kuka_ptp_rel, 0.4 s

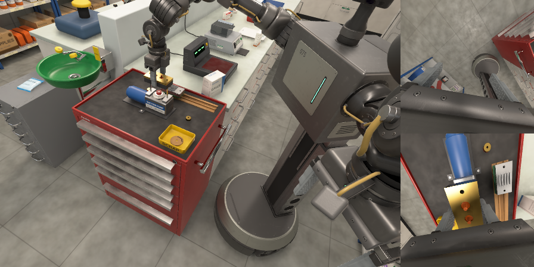R joints 116 20 -125 78 -70 29 3, 615 -246 1051, 0 0 -100, -61 -79 0, 54. L joints -13 141 19 99 -78 48 119, 421 478 1256, 0 0 -100, 0 -100 0, 110. Torso joints 753. Camera 664 564 1576, -22 -66 -72, -97 21 10

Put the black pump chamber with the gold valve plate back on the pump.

R: PTP_REL {A1 -1.03, A2 0.20, A3 0.00, A4 0.13, A5 0.66, A6 -0.94, A7 0.24}
R: GRIP(44.2)
